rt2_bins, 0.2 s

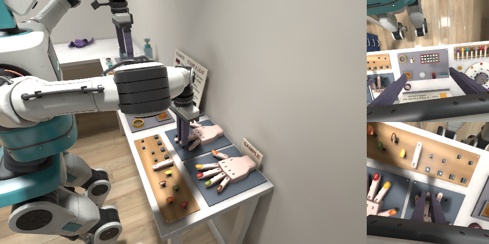R 480 -207 43, -1 0 -100, -9 100 0, 15. L 403 179 269, 0 0 -100, 0 100 0, 128. Base. Camera 214 -725 556, 37 72 -59, 89 -46 0

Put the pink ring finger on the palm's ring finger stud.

0 130 128 126 128 128 128 255 128 128 128 128 128 128 0 128 128 128
